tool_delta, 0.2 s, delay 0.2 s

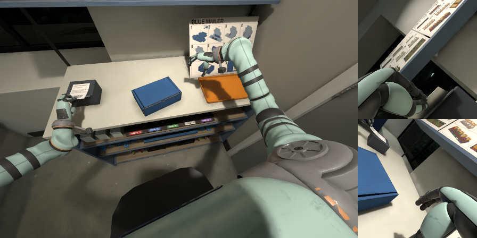R 108 382 511, -22 97 14, -82 -26 52, 70, tips 12 -2 104, 18 81 106, 3 80 105. L -440 438 346, -20 40 90, 9 92 -39, 0, tips 13 -33 104, 18 -43 106, 3 -44 105. Base. Camera 531, 5 86 51, 100 -6 0

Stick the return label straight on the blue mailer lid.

R501500499500500500499t500500500i500500500m499500499 L500466454500500500501t502488495i500505497m500503498 B500500500
